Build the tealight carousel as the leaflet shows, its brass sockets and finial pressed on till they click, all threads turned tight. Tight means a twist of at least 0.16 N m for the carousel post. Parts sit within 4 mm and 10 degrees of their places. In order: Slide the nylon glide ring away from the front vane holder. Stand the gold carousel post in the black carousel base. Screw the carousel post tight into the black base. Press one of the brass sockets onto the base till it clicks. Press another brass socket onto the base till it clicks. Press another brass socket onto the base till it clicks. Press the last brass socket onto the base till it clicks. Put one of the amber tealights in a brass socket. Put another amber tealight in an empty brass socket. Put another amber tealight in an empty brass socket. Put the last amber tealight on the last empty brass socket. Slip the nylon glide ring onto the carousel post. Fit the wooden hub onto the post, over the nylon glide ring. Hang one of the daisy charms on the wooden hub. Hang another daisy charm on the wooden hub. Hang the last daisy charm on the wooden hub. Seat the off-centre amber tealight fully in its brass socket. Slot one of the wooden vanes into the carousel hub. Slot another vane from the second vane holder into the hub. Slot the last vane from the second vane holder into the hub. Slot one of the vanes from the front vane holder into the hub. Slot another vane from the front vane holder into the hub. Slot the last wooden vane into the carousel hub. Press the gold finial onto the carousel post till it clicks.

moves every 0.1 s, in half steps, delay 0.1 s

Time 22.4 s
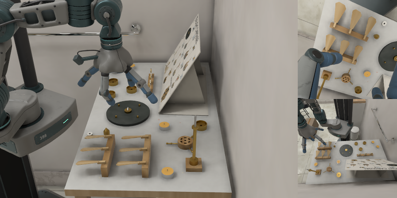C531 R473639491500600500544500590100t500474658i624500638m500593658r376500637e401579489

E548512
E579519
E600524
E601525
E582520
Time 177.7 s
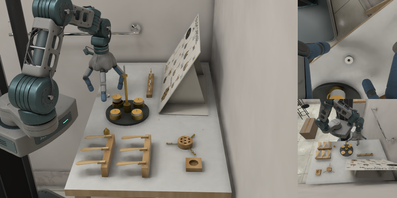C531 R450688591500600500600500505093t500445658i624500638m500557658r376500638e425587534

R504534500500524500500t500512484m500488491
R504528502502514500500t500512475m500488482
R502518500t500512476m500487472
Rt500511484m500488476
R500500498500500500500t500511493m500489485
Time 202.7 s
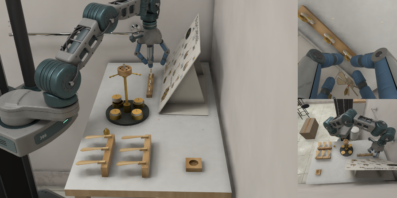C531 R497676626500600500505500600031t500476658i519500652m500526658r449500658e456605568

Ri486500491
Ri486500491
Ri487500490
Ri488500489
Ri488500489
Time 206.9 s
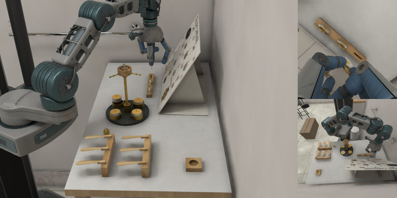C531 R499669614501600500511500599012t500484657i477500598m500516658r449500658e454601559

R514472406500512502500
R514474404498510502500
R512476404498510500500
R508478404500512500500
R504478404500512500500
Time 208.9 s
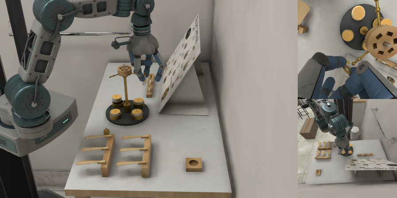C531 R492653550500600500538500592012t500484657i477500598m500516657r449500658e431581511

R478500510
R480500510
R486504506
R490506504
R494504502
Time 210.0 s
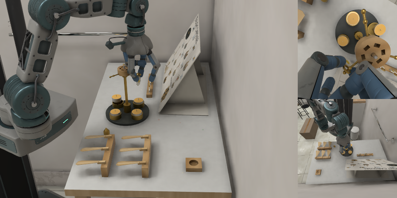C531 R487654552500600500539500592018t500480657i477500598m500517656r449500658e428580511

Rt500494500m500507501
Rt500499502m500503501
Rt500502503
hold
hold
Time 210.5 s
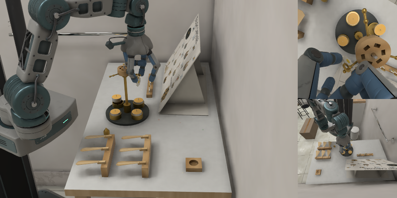C531 R487654552500600500539500592031t500474657i477500598m500525657r449500658e428580511

Rt500501500
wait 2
R500474500
R500450504
R506446522
R511462544498498500500
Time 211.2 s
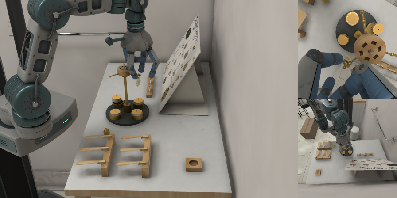C531 R487649552500600500539500592030t500475658i477500598m500525657r449500658e428579510

R521486572498492500500
R522506594500484500500
R522528600500480500500
R518546596500478500500e541532565
R514560590500478498500e535536565
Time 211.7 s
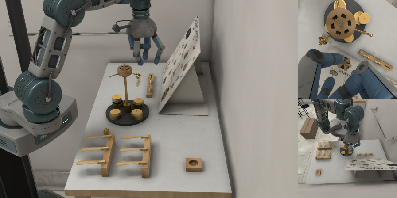C531 R491647571500600500530500595030t500475658i477500598m500525657r449500658e438582523

R512566586502478498500
R508568586502478498500
R508570584502480500500
R510570584502484498500
R510566582500488498500
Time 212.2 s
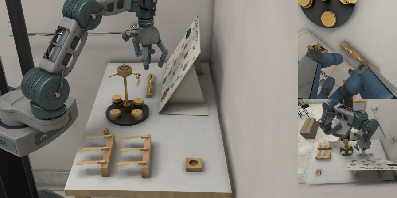C531 R494663594500600500511501599030t500475658i477500598m500525657r449500658e447592541

R507554570
R505538552
R501520526
R500506508
hold
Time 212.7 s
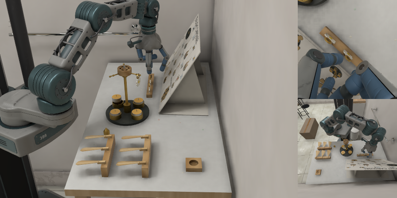C531 R496676610500600499505501600030t500475658i477500598m500525657r449500658e452600554

R500500500502500500500
hold
hold
R500498498
hold
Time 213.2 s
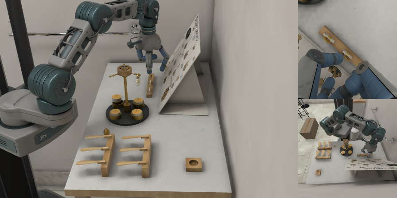C531 R496676610500600500505500600030t500475658i477500598m500525657r449500658e452600554

hold
R500498498
hold
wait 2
R502526502
R502552504500498500500
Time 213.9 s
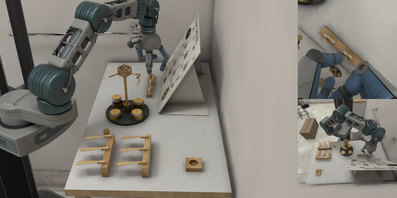C531 R496676610500600500505500600030t500475658i477500598m500525657r449500658e452600554

R500556502
R500540500
R500522500e500514498
R500508500
hold
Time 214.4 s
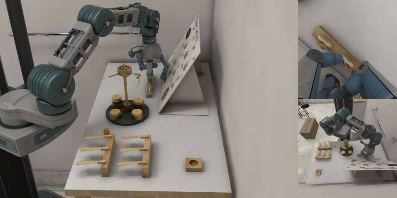C531 R497686611500600500505500600030t500475658i477500598m500525657r449500658e454604555

hold
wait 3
R500500502
hold
hold
hold
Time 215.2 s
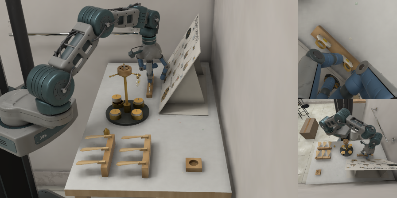C531 R496687611500600500505500600030t500475658i477500598m500525657r449500658e454604555

Rt500509500m500493500
hold
Rm500492500
hold
Rt500502499m500494499
Rt500503499m500492499
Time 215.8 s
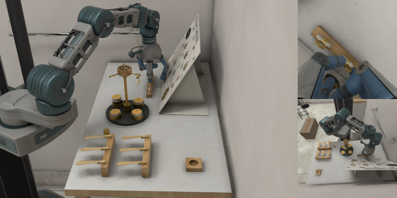C531 R496687611500600500505500600017t500483658i477500598m500519658r449500658e454604555

Rt500504498m500490497
Rt500505498m500489496
Rt500507497m500488494
Rt500507496m500490494
hold
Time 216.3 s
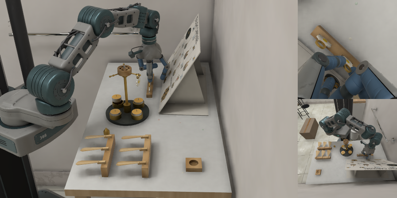C531 R496687611500600500505500600013t500483658i477500598m500516659r449500658e454604555

hold
hold
R500478500
R498458498500498500500
R494454494500486500500
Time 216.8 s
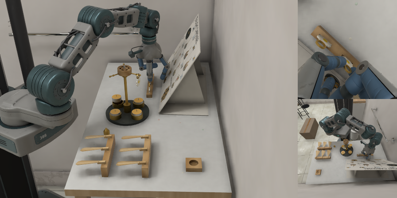C531 R496685611500600500505500600013t500484657i477500598m500516658r449500658e453604555

R490464490500474500500
R482470484500466500500
R478472480500462500500
R474476475498460500500
R477480474498460500500
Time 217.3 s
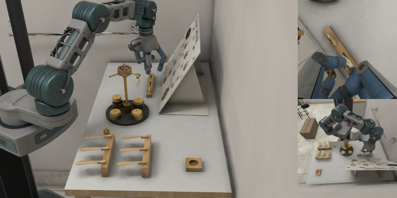C531 R493675608500600501481500598013t500484657i477500598m500516658r449500658e450598551

R477480474500460500500
R477480474500460502500
R479480474500462502500
R480480476500462500500
R480478476500460500500
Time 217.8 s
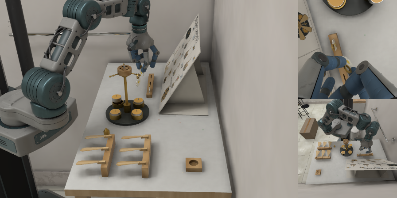C531 R487670601500600500448500585013t500484657i477500598m500516658r449500658e445593543

R481478474498460500500
R483478474498462500500
R482476476500462500500
R482476476500460502500
R482476476498460502500
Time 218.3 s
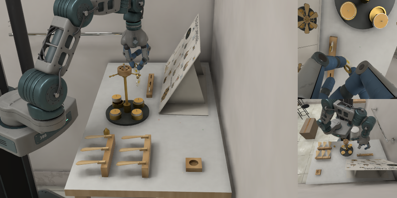C531 R482664594501600500421500561013t500484657i477500598m500516658r449500658e439588537

R482474478498462500500
R482472480500462500500e479492474
R480472478500462500500
R480474476500460500500
R478474478500460500500
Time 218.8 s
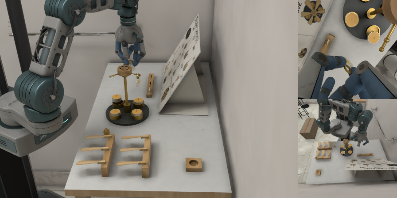C531 R478658588500600500404500529013t500484657i477500598m500516658r449500658e434585530

R478476476500462502500
R477480472498462502500
R479488470498464500500
R489498466500476500500
R499504466500486500500
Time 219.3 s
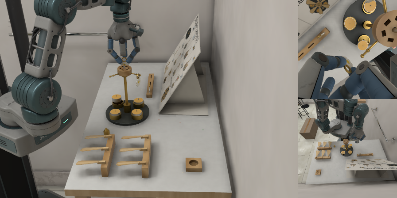C531 R472652581500600500400500494013t500484657i477500598m500516658r449500658e429581524

R502506478
R500502492
hold
hold
hold
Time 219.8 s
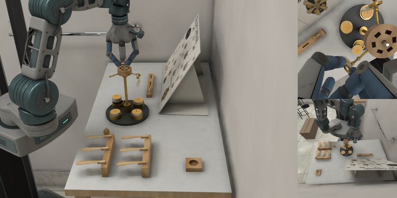C531 R472653577500600500401500488013t500484657i477500598m500516658r449500658e427580520

R504498492500502500500
R508496484500504500500
R506496478
R504500478
R502504482
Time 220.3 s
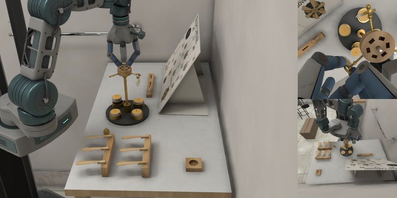C531 R473652573500600500401500490013t500484657i477500598m500516658r449500658e427580519

R500506486
R500504494
hold
hold
Rt500489500m500507500
Rt500489498
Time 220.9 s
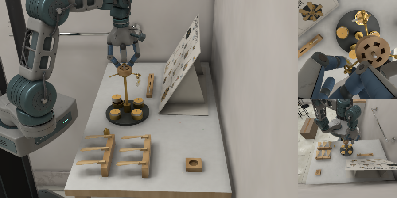C531 R473653571500600500401500489013t500484657i477500598m500516658r449500658e426579517

Rt500490497m500507499
Rt500495500m500507500
Rt500501502m500503500
hold
hold
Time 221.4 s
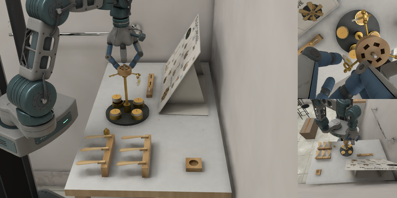C531 R473653571500600500401500490032t500473656i477500598m500524657r449500658e426579517

hold
hold
R500474498
R500450500500504500500
R504452506500514500500
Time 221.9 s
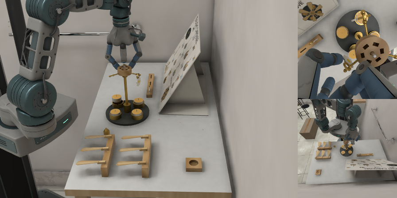C531 R473651571500600500401500490030t500475657i477500598m500525658r449500658e426579517

R510472516500524500500
R518490522500534500500
R521504526500538500500
R521514526500538500500
R522520524500538500500
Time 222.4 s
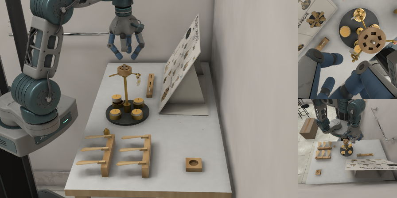C531 R476645575500600500401500513030t500475657i477500598m500525658r449500658e429580520

R520524520500538500500
R518526518500538500500
R518526516500538500500
R518526516500538500500
R516528514500538500500
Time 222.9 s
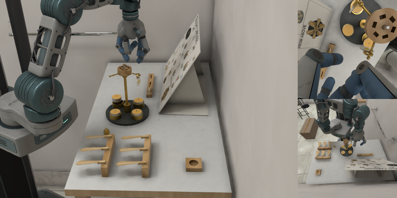C531 R481651581500600500411500546030t500475657i477500598m500525658r449500658e434582526

R516528512502538498500
R516528512502538498500
R516528514500538500500
R516530514500538500500
R516530514500538500500
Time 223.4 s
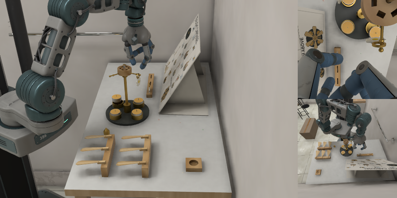C531 R486658584500600500433500574030t500475657i477500598m500525658r449500658e438585530

R516528512500538500500e516522514
R516528514500538500500e516524514
R516530514500538500500e514518514
R516528514500538498500e514516516
R516530516500538498500
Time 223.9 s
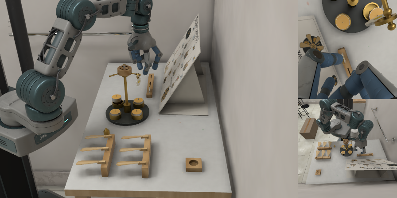C531 R490666588500600500463500593030t500475657i477500598m500525658r449500658e443590535

R516530518502538500500
R518530518502538500500
R518528516500536500500
R512520512500528500500
R508514508500518498500
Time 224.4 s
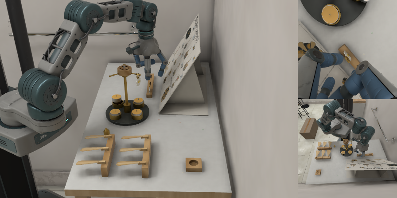C531 R494674593500600500497500600030t500475657i477500598m500525658r449500658e447595540

hold
R500502502500502500500
R500500500
hold
hold
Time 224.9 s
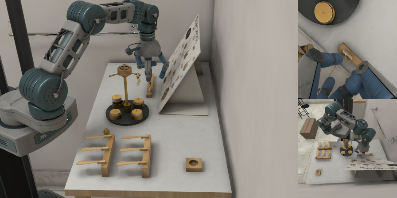C531 R495676594500600500505500600030t500475657i477500598m500525658r449500658e448596541

R500524502
R500548502502500500500
R500554502
R500540500
R500520500
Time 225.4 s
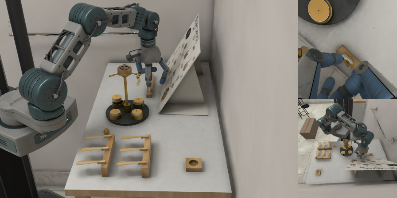C531 R496684594500600500505500600030t500475657i477500598m500525658r449500658e450598542

hold
R500500500
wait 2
Rt500509500m500493500
hold
Rm500492500
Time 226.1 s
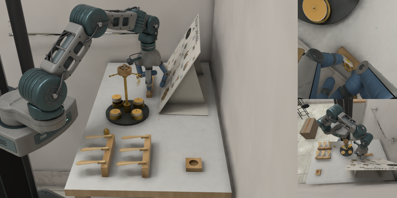C531 R496686594500600500505500600028t500477657i477500598m500524658r449500658e450599543

Rt500503500
Rt500502500m500494499
Rt500504500m500491498
Rt500505499m500489497
Rt500507498m500488495
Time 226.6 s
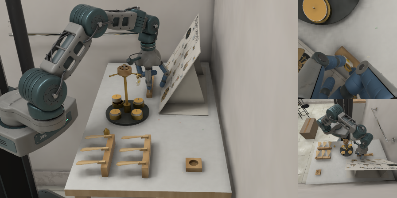C531 R496686594500600500505500600016t500483658i477500598m500518659r449500658e450599543

Rt500508497m500487494
Rt500508495m500490494
hold
hold
hold
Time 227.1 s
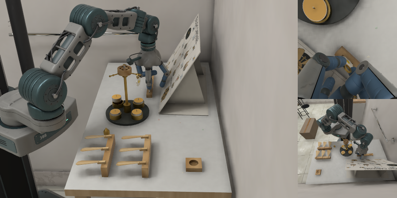C531 R496686594500600500505500600012t500484658i477500598m500516658r449500658e450599543

R500478500
R500456498
R506446490500512500500
R512448480500526500500
R517450468500536500500
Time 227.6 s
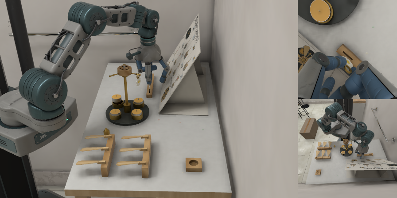C531 R496679593500600501508499600013t500485657i477500598m500516658r449500658e449596541

R521452458500540500500
R521456452500540500500
R521462448500540500500
R519466446498540500500
R517468444498538502500
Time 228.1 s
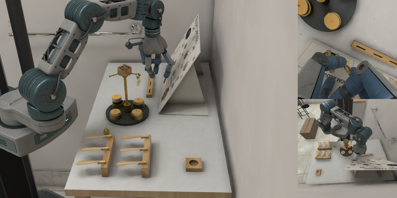C531 R501667583501600501542499591013t500485657i477500598m500516658r449500658e448592534

R515472446500538502500e499498468
R513476442500540500500
R509478440500540500500
R505480442500538500500
R503484442498538500500
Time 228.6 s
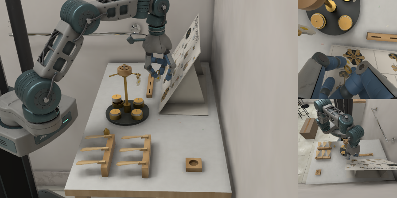C531 R505660568500600500571499570013t500485657i477500598m500516658r449500658e446589525

R499486440498540500500
R493488440500540500500
R489490440500540500500
R483492442500538500500
R479494446500538500500
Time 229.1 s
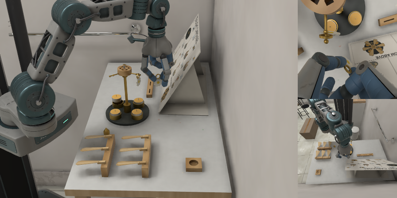C531 R504657552501600500592500540013t500485657i477500598m500516658r449500658e441586516

R471494447500540502500
R463496449500540502500
R457498457500538500500
R453498463500538500500
R449498469500540502500
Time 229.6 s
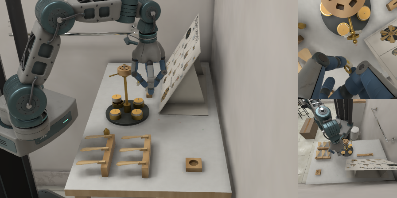C531 R496656539501600500600499505013t500485657i477500598m500516658r449500658e431581507

R444498475500540502500
R440498485500538500500
R438496491500538500500
R438494497500540502500
R436494503500540502500
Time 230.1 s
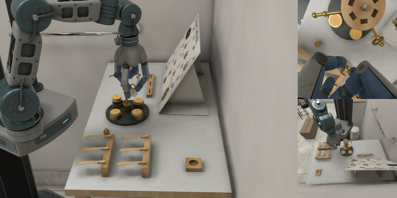C531 R481655533501600500595499469013t500485657i477500598m500516658r449500658e417577501

R436494509500538502500
R436492515500538502500
R438492521500540502500
R441490529500540502500
R447490535500536500500
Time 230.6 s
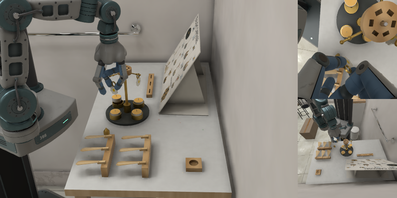C531 R464653536500600499578499438013t500485657i477500598m500516658r449500658e405574496

R461492539500532500500e486502504
R487500536500522502500
R511506528502512502500
R518508516
R508504506500502500500
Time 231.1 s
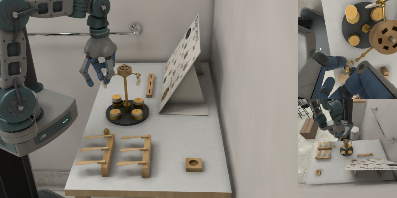C531 R457652545500600499561499420013t500485657i477500598m500516658r449500658e404575498

hold
hold
hold
R506496506502500500500
R514492514502502500500
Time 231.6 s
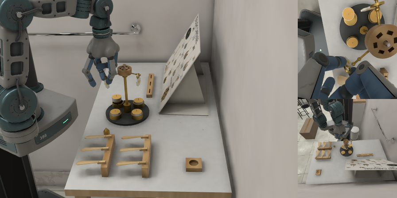C531 R458653546500600499560499420013t500485657i477500598m500516658r449500658e406575499

R518494516
R518498514
R514504510
R512506508
hold
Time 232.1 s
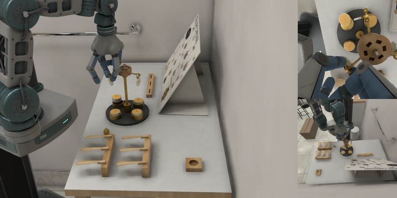C531 R462652549500600500559500419013t500485657i477500598m500516658r449500658e410576501

R502502502
hold
R500500500
hold
Rt500488499m500507499
Rt500490497
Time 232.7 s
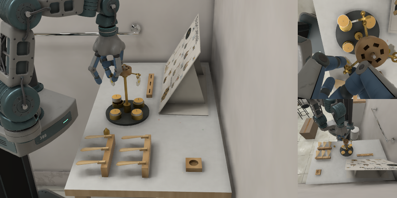C531 R463653550500600500559500419013t500485657i477500598m500516658r449500658e410576502

Rt500490497
Rt500494500m500507500
Rt500499502m500503500
Rt500502503
hold
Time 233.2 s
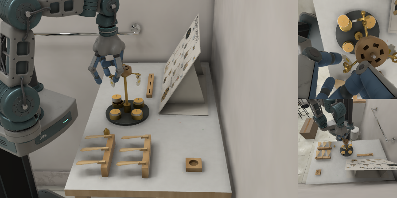C531 R463653550500600500559500419033t500473656i477500598m500525657r449500658e410576502

Rm500499500
hold
hold
R500470500
R500442500
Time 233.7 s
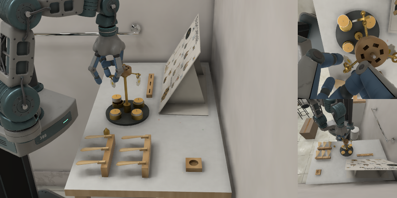C531 R463652550500600500559500419029t500476657i477500598m500524657r449500658e410576502

R500434500
R500446500
R500468500
R500488500
hold
